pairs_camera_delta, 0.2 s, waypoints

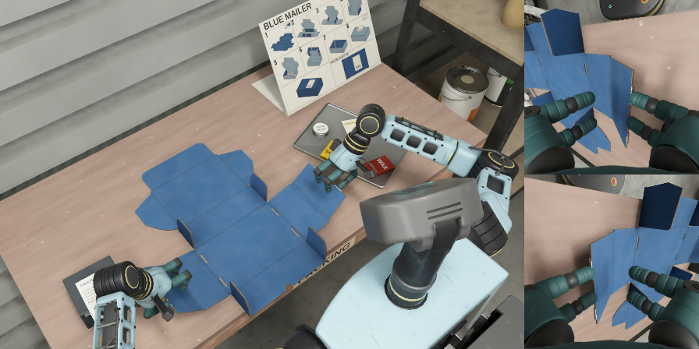R 172 33 1403, -42 75 52, -66 14 -74, 38, tips 19 -27 111, 19 27 111, -19 27 111, -19 -27 111. L -202 265 1214, 34 27 90, -70 71 5, 37, tips 19 27 111, 19 -26 111, -19 -26 111, -19 27 111. Base. Camera 1193, 0 -63 -78

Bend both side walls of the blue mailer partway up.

R: position x=-16 y=-3 z=-23 rotation rx=+3.2 ry=+3.5 rz=-2.2 grip=-1 thumb thumb_x=+0 thumb_y=+0 thumb_z=+0 index index_x=+0 index_y=+0 index_z=+0 middle middle_x=+0 middle_y=+0 middle_z=+0 ring ring_x=+0 ring_y=+0 ring_z=+0 | L: position x=+15 y=-22 z=-7 rotation rx=-3.3 ry=-3.4 rz=+2.1 grip=+1 thumb thumb_x=+0 thumb_y=+0 thumb_z=+0 index index_x=+0 index_y=+0 index_z=+0 middle middle_x=+0 middle_y=+0 middle_z=+0 ring ring_x=+0 ring_y=+0 ring_z=+0 | base forward=+0 left=+0 turn_left=+0.0
